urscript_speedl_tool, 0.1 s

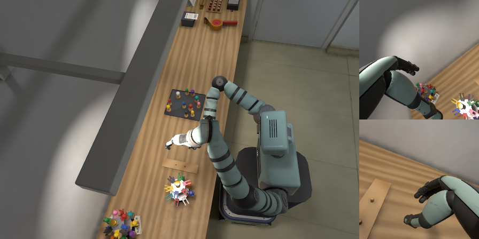R -37 1373 592, -20 93 -30, -84 0 54, 37, tips 12 15 105, 18 64 106, 3 65 106. L -41 858 365, 0 100 0, 99 0 -11, 81, tips 13 10 103, 18 -89 104, 3 -90 105. Base. Camera 1498, -5 87 49, 100 6 0

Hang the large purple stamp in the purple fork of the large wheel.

speedl(in_tool([-0.194, 0.108, -0.063, -0.09, 0.02, 0.27]), a=5) # right
rq_move(137) # right
set_thumb([0.000, 0.000, 0.000]) # right
set_index([0.000, 0.000, 0.000]) # right
set_middle([0.000, 0.000, 0.000]) # right
speedl(in_tool([0.004, 0.002, -0.001, 0.00, 0.00, 0.00]), a=5) # left
rq_move(0) # left
set_thumb([0.000, 0.000, 0.000]) # left
set_index([0.000, 0.000, 0.000]) # left
set_middle([0.000, 0.000, 0.000]) # left
set_base([0.000, 0.000, 0.00])
